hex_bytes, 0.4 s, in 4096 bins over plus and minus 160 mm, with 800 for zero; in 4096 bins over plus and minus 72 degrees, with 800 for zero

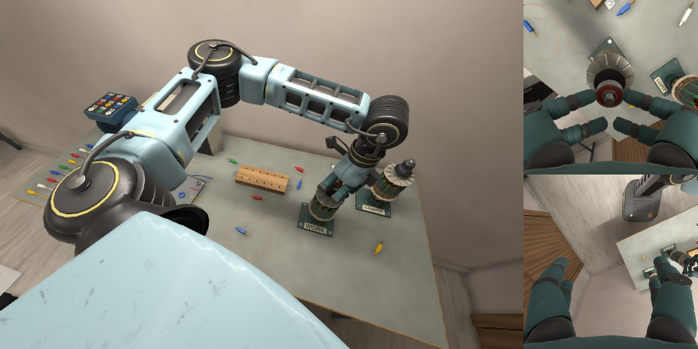R 435 55 -170, 0 100 0, -74 0 67, 112, tips 19 -66 131, 19 66 131, -19 66 131, -19 -66 131. L 203 429 255, 0 100 0, 85 0 53, 28, tips 19 21 110, 19 -23 110, -19 -11 105, -19 11 105. Base. Head 42 54. Camera 644, 0 81 59, 100 0 0

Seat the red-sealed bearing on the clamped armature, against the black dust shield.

8008008008008008000008008008008008008008008008008008008008087F87C4800800800BB88007FC8038008008008007F380080080D800800800800800800
